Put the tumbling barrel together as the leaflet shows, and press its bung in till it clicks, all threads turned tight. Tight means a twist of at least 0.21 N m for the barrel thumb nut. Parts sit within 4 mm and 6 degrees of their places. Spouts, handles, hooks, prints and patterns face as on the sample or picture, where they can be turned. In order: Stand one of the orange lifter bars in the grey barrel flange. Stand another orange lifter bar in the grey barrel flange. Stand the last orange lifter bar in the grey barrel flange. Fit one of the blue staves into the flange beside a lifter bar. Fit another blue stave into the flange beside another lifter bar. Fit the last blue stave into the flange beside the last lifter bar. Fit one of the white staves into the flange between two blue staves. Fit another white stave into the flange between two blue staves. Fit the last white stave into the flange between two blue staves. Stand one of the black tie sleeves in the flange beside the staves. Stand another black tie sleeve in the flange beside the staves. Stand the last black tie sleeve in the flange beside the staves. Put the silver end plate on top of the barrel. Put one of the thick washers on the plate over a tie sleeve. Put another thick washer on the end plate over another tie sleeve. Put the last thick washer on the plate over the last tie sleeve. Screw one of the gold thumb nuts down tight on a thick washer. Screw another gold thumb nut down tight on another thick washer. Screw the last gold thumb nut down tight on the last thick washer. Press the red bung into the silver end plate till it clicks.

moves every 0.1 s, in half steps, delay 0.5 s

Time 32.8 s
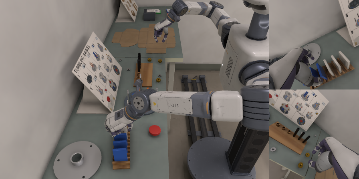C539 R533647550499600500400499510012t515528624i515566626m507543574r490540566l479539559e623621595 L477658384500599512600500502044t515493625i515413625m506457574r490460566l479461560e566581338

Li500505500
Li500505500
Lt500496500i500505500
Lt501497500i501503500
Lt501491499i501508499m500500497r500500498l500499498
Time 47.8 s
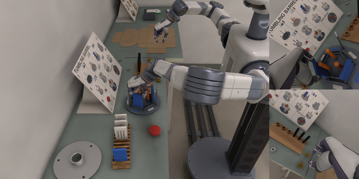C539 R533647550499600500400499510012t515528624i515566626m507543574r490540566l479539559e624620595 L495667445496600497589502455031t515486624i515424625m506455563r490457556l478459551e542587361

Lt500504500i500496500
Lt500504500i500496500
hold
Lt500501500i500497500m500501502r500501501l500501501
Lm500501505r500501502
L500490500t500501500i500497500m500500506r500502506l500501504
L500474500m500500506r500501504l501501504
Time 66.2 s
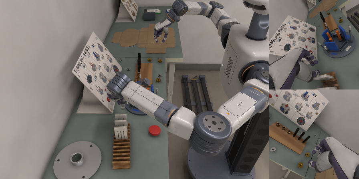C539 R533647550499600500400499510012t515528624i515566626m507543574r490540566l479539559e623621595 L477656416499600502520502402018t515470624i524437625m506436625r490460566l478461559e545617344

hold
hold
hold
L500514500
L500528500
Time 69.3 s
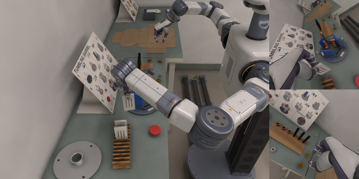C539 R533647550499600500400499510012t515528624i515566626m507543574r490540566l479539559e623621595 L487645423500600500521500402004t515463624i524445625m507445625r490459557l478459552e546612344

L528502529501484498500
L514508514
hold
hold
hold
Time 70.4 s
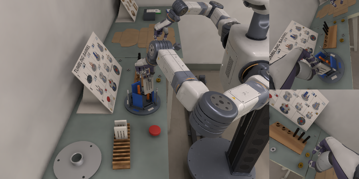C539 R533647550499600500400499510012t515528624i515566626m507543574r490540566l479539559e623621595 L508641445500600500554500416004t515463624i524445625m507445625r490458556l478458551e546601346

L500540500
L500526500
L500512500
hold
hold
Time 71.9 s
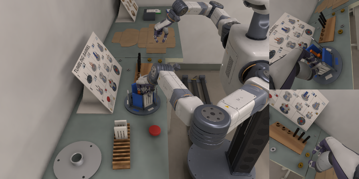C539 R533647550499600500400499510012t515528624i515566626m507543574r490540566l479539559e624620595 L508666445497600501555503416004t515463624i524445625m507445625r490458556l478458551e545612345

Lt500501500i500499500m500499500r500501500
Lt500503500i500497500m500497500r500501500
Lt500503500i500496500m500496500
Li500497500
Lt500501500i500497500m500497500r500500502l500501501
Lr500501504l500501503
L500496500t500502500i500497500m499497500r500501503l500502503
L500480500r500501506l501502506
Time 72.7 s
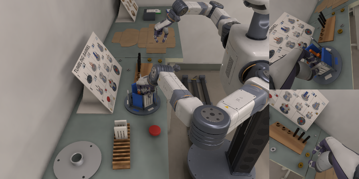C539 R533647550499600500400499510012t515528624i515566626m507543574r490540566l479539559e624620595 L508667445497600501555503416009t515466624i524443625m507442625r490458556l478458551e545612345

L495462496t500502500i500498500l501501504
L481456473499510502500m500499500
L462462446499520504500r500500502l500500502e526492472
L443474422498528506500r500500502
L433484409496534507500
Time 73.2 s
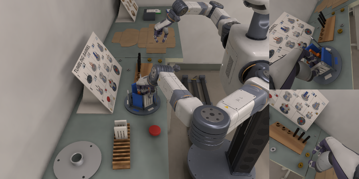C539 R533647550499600500400499510012t515528624i515566626m507543574r490540566l479539559e624620595 L508666445497600501555503416015t515468624i524438625m507438625r490459559l478460554e545612345

L428492402496536507500l501500501
L428496402496538507500r500500501
L430498406496536507500
L433500409495536509500e495512503
L443500422494532508500
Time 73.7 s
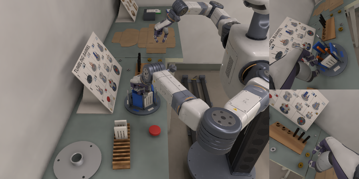C539 R533647550499600500400499510012t515528624i515566626m507543574r490540566l479539559e624621595 L500658434494600501543503410017t515469624i524437625m506437625r491460565l478461558e550610340

L452500436495526506500
L467500456496518505500
L478500473497510503500
L489498488
hold
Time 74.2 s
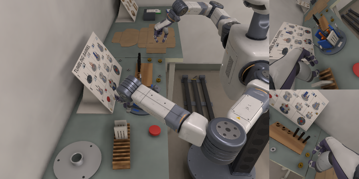C539 R533647550499600500400499510012t515528624i515566626m507543574r490540566l479539559e624621595 L483657411488599501514502401017t515469624i524437625m506437625r491460566l479461559e553616336

hold
hold
L500516500500502500500
L500530500
L500540500
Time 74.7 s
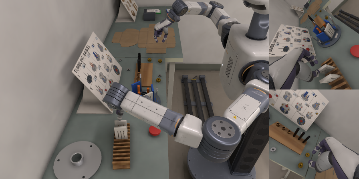C539 R533647550499600500400499510012t515528624i515566626m507543574r490540566l479539559e624621595 L476657403486599500503500400017t515469624i524437625m506437625r491460566l479461559e550617338

L500538500t500496500i500504500m500505500
L500530500
L500522500t500496500i500505500m500505500
L500512500t500496500i500505500m500505500
Lt500496500i500505500m500505500
Lt500501500i500505500m500505500
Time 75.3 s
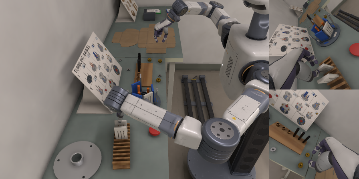C539 R533647550499600500400499510012t515528624i515566626m507543574r490540566l479539559e624621595 L476662403486599500502500400017t515469624i524437625m506437625r491460566l479461559e550620338

Lt500496499i499502499m500502499
Lt501487496i498504498m500504497r499500498l500500499
Lt502479492i498506497m499506496r500500497l500500497
Lt502479492i498508497m499508496
Li498510496m499510495r500500497
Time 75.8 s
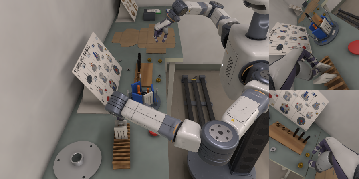C539 R533647550499600500400499510012t515528624i515566626m507543574r490540566l479539559e624620595 L476666403486599500502500400007t515465625i524443626m506444626r491460566l479461559e550621338

Lr500500497l501499498
L500490500l501499498e499488502
L500470500r500500497l500499498
L502444504
L505424510500502500500r500500497l500500498
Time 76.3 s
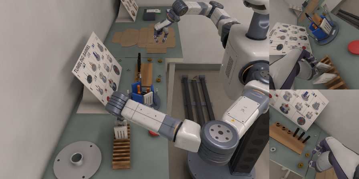C539 R533647550499600500400499510012t515528624i515566626m507543574r490540566l479539559e624621595 L476666403486599500502500400004t515463624i523444625m506444625r490460563l479460557e550621338

L514412527500506500500
L524414549498510499500r500499498l500499498e485462521
L534428574498516499500e484464525
L543448589500520500500e480468530
L548468598500522500500r499499499l500500499
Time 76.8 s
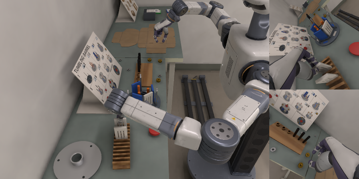C539 R533647550499600500400499510012t515528624i515566626m507543574r490540566l479539559e624620595 L477661403486599500502500400004t515463624i523444625m506444625r490460560l479459554e550618338

L548482601500522500500
L548490601500522500500
L548496604501522498500r500498499
L549500602501522498500e467488554
L549500602500522500500
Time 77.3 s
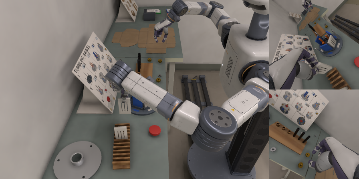C539 R533647550499600500400499510012t515528624i515566626m507543574r490540566l479539559e623621595 L484642418486599501490500401004t515463624i523444625m506444625r491459557l478458552e546609345

L549498602500522500500
L548500598500520500500
L543500589500520500500e474492565
L537500576502516501500e480492554
L524502555503512500500e486494541
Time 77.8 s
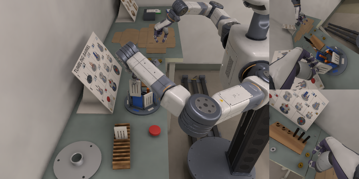C539 R533647550499600500400499510012t515528624i515566626m507543574r490540566l479539559e623621595 L496640444487599504471500404004t515463624i523444625m506444625r490457556l478459551e538607357

L517508533e492502522
L505510512500504500500
hold
L500502500500500500500
hold
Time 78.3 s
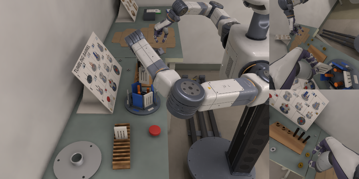C539 R533647550500600500400499510012t515528624i515566626m507543574r490540566l479539559e623621595 L505640464487599505457499410004t515463624i523444625m506444625r490457556l478459551e533606369

hold
L500520500501502498500
L500542500504506498500
L498564499
L497568500501502498500
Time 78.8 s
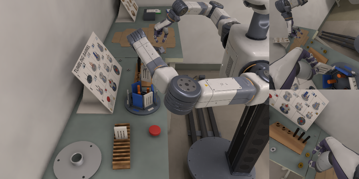C539 R533647550499600500400499510012t515528624i515566626m507543574r490540566l479539559e624620595 L508641469487599506454499411004t515463624i523444625m506444625r490457556l478459551e531606373

L500566500e498530496
L502556501e498520499
L500538500
L500524500t501481493i499509497
L500512500
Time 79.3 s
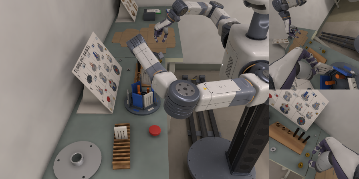C539 R533647550499600500400499510012t515528624i515566626m507543574r490540566l479539559e624620595 L508650469488599508452502412004t515463624i523444625m506444625r490457556l478459551e531613372

hold
hold
hold
L500510500501500498500
L498520499501498498500
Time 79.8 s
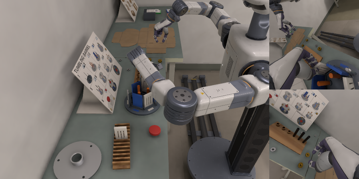C539 R533647550499600500400499510012t515528624i515566626m507543574r490540566l479539559e623621595 L508661469489599508452502412004t515463624i523444625m506444625r490457556l478459551e530617371

L498526499
L500522500
L502514501
L500506500
hold
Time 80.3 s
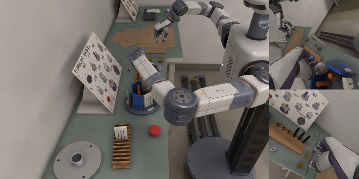C539 R533647550499600500400499510012t515528624i515566626m507543574r490540566l479539559e623621595 L508662469489599508452502412004t515463624i524444625m506444625r490457556l478459551e530617371

hold
Lt500490497i499505498m500505498
Lt499500500i500501500m500501500
Lt500502500i500498500m500498500
Lt500503500i500496500m500496500
hold
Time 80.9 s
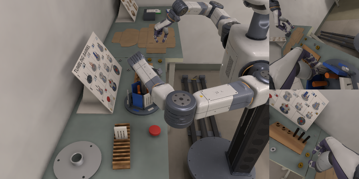C539 R533647550499600500400499510012t515528624i515566626m507543574r490540566l479539559e623621595 L507666469489599508453503412004t515463624i524444625m506444625r490457556l478459551e530620371

hold
Li500498500m500498500r500501502l501502502
Lr500502506l501502505
L500490500t500502500i500497500m500497500r500502504l500501504
L500472500i500498500r500502507l500501503
L493458486500498500500t500503500i500498500l500500502
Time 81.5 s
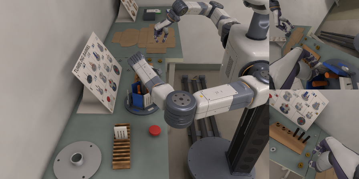C539 R533647550499600500400499510012t515528624i515566626m507543574r490540566l479539559e623621595 L507666469489599508453502412012t515467624i524440625m507440625r490457556l478459551e530620371

L482458459500492500500r500501505e512476471
L470468427500486500500r500500502l500500502e521478447
L461480404500482500500
L457490393498480499500l500500502
L454496390498478499500
L454498393497478500500l501500502e538498437
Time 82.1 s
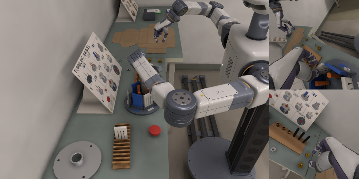C539 R533647551499600500400499510012t515528624i515566626m507543574r490540566l479539559e623621595 L507660468489599508453502412017t515469624i524437625m507437625r490460564l478461556e531617369

L454500393499478502500e538500440
Re500496500 L456500391499478502500e538500446
L454502390499478502500e536504452
L454502390497478500500e536502457
L454498393499478502500e530500465
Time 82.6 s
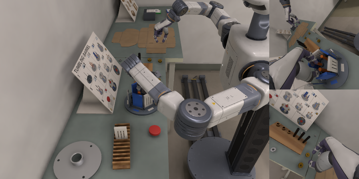C539 R533647550499600500400499510012t515528624i515566626m507543574r490540566l479539559e623621595 L498657446489599506466502406018t515470624i524437625m507437625r490460566l478461558e538616355

L458500396499480502500e530502468
L461500404499482502500
L468502420500484500500
L474500438500488500500
L482500459499492502500
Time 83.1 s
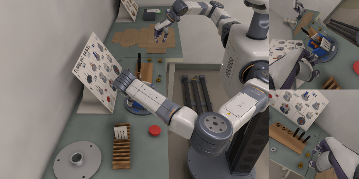C539 R533647550499600500400499510012t515528624i515566626m507543574r490540566l479539559e624620595 L487657419487599503485501401018t515470624i524437625m507437625r490460566l479461560e547617342

L488500477497494500500
L495500490
L497500497
L500500500
hold
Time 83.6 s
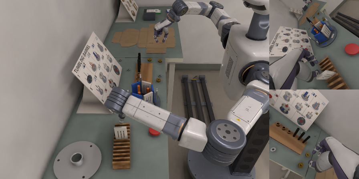C539 R533647550499600500400499510012t515528624i515566626m507543574r490540566l479539559e623621595 L478657397486599501500501400018t515470624i524437625m507437625r490460566l479461560e553618336

hold
L500514500
L500530500
L500540500
L500538500t500495500i500505500m500505500
L500530500e501506498
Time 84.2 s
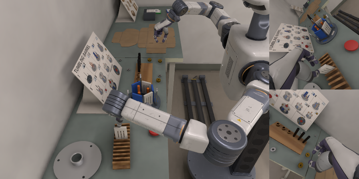C539 R533647550499600500400499510012t515528624i515566626m507543574r490540566l479539559e623621595 L477657394486599500502500400018t515470624i524437625m507437625r490460566l479461560e553618336

L500524500i500505500m500506500e500500500
Lt500496500i500506500m500506500
Lt500496500i500505500m500506500
Lt500501500i500506500m499501500
Lt501495498i499502499m499503498
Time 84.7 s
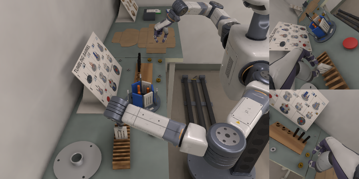C539 R533647550499600500400499510012t515528624i515566626m507543574r490540566l479539559e623621595 L477665394486599500502500400012t515467624i524440626m507440626r490460566l479461560e553621335

Lt502486495i498505497m499506496r500500498l500500498
Lt502478492i498507496m499509495r500500497
Lt502479492i498509496l501500497
L500500500r500500497l501500497
Lm500509496r500500497
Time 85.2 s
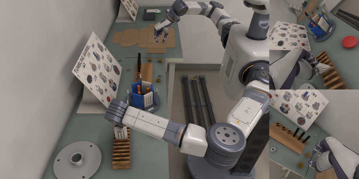C539 R533647550499600500400499510012t515528624i515566626m507543574r490540566l479539559e624620595 L477666394486599500502500400007t515467625i524445626m506444626r490460566l479461560e553620335

L500488500l500500498
L500468500r500500497l500500498
L500440503502498501500
L502420513500492500500t502481493r500499497l500499498
L505412525501482498500
L508418541501472498500
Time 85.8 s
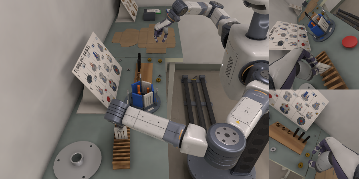C539 R533647550499600500400499510012t515528624i515566626m507543574r490540566l479539559e624620595 L477666394486599500502500400004t515464624i524445625m506445625r490460561l479461555e553620335

L510434550503464497500r499499499l500499498e504464501
L510450556501460496500e502464504
L509462555503460497500e500468506
L509470555501460498500r500499499l500499499
L509476555501460498500
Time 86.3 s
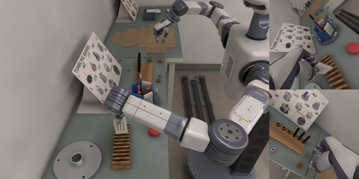C539 R533647550499600500400499510012t515528624i515566626m507543574r490540566l479539559e624620595 L477650397486599499510501401004t515464624i524445625m506445625r491459558l479460553e553614336

L510478556501460498500
L510482556501460498500
L510484556501460498500
L510488556500460497500
L509490555498460499500e482460537
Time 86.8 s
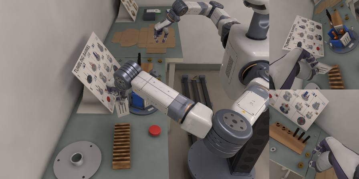C539 R533647550499600500400499510012t515528624i515566626m507543574r490540566l479539559e624621595 L479640409489599497539501408004t515464624i524445625m506445625r490459557l478459551e553608337

L509490555498460499500e482458540
L510492556500460500500e480456548
L510492556500460500500e477464552
L509492555500458500500e476464559
L509492555500458500500e477464564
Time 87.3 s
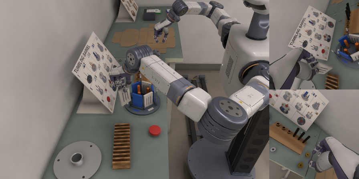C539 R533647550499600500400499510012t515528624i515566626m507543574r490540566l479539559e623621595 L482635422492600494568501426004t515464624i524445625m506445625r490458556l478458551e550601342

L509494555497460500500
L510494556497460500500
L510494556497460500500t501481493m499510495r500499499
L510500556497460500500
L509504555496460502500
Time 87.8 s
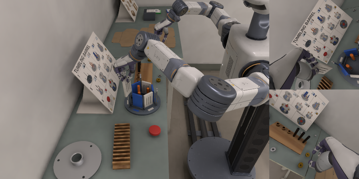C539 R533647550499600500400499510012t515528624i515566626m507543574r490540566l479539559e623621595 L484633436495599491589500454004t515464624i524445625m506445625r490458556l478458551e545591354

L508516546497466503500
L507536532499476502500e489498553
L503546515500488500500e489508528
L500538506
L500524500
